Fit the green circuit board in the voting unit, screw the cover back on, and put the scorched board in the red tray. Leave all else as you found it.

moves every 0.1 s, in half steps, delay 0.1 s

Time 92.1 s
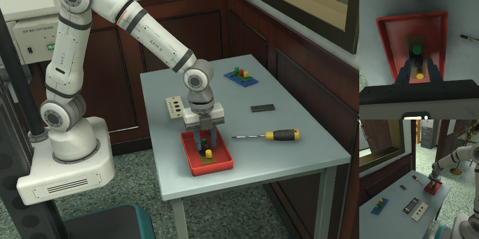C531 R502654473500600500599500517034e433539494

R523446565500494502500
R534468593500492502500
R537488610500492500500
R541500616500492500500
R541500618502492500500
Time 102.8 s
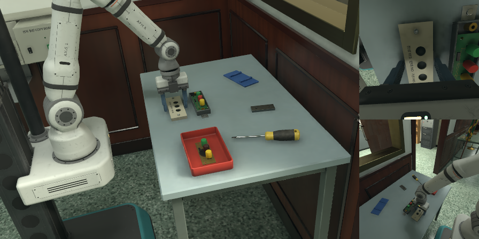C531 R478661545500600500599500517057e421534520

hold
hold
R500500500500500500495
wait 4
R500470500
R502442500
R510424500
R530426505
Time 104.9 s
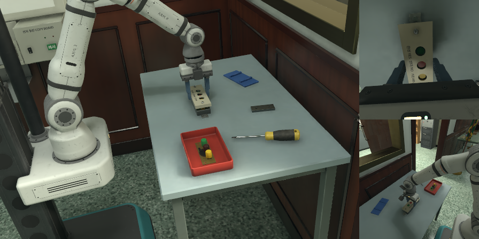C531 R500653549500600500599500517056e431539522

R500502500
R500506500502500500500
R500510500
R500510500
R500512500
R500512500
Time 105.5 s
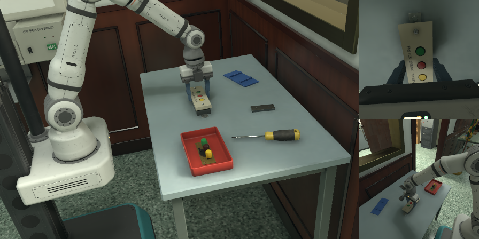C531 R500655549500600501599500517056e432539522

R500512500
R500510500
R500510500
R500506500
hold
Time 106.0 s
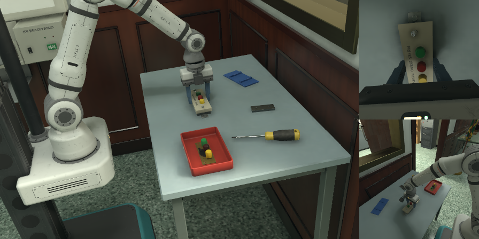C531 R500658549500600501599500517056e434540523

R500502500
hold
hold
R500500500500500500500
hold
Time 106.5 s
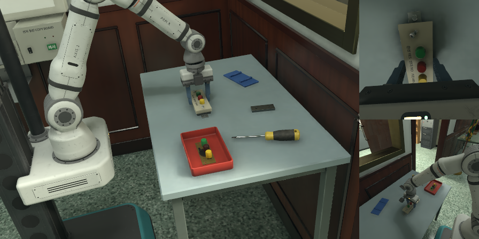C531 R500658549500600500599500517056e434540523

hold
hold
hold
hold
hold
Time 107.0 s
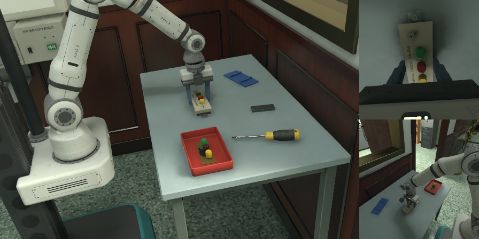C531 R500658549500600500599500517056e434540523

hold
hold
R500500500500500500513
hold
hold
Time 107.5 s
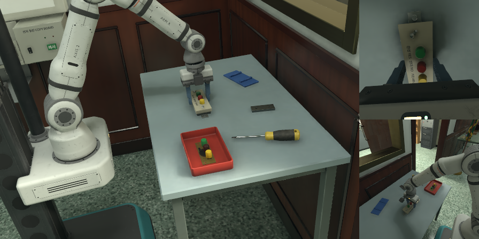C531 R500658549500600500599500517056e434540523

hold
hold
hold
hold
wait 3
R500474500
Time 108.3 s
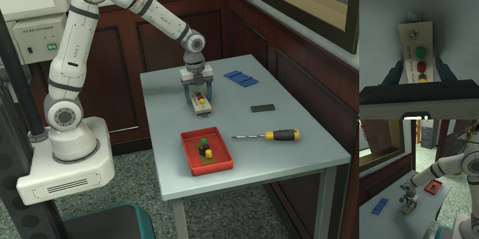C531 R500658549500600500599500517069e434540523

R500448502502502500500
R496432510506514496500
R495434520512530493500
R493454532522546489500
R492478542528560489500
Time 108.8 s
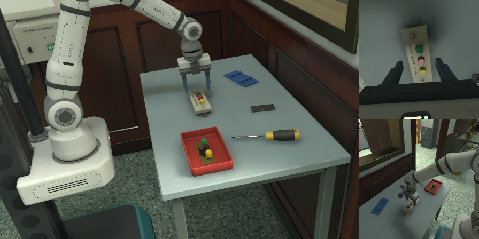C531 R500646551503600505600497506069e426536520

R490492546534566491500
R490494546536564494500
R493504536532554495500
R495518530526542497500
R497528518516524499500
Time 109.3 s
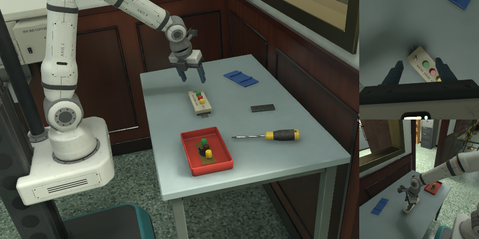C531 R497643563520594527587496450069e417533517

R498530506
R500520500
hold
hold
R500500500500500500460
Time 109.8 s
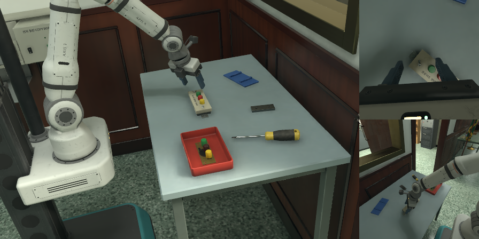C531 R497649565523592532581500441069e419534519

R500500500500500500460
R498500500500500500460
R498500500500500500460
R500500500500500500460
hold
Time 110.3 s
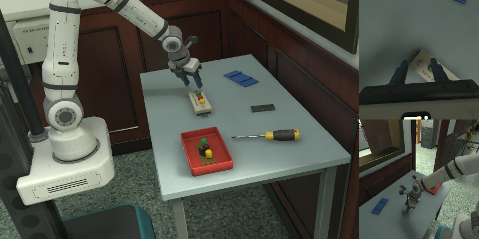C531 R497649565523592532581500441044e419534519

hold
hold
hold
hold
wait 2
R500508500
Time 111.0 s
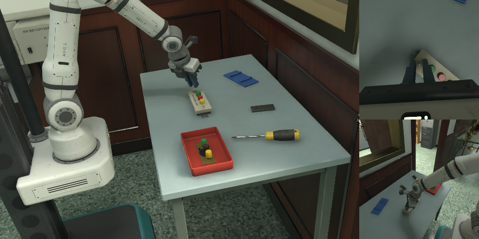C531 R497649565523592532581500441013e419534519

R500516500
R500518500
R500516502
R500516502
R500514500
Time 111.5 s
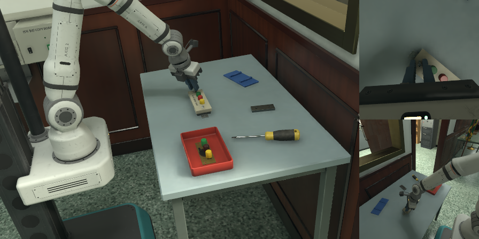C531 R497653565523592532581500441013e422535520

R500508498
hold
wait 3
R500500502
hold
hold
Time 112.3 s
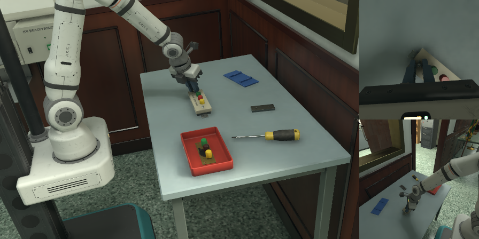C531 R497654565523592532581500441013e423535520

hold
R500500500500500502486
hold
hold
hold
hold
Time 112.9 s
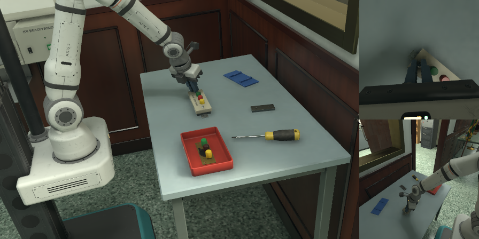C531 R497654565523592532581501441008e423535520

hold
R500478500496498502500
R500458502490498508500
R500466504479500517500
R502488504467500525500
R504500504461500528500
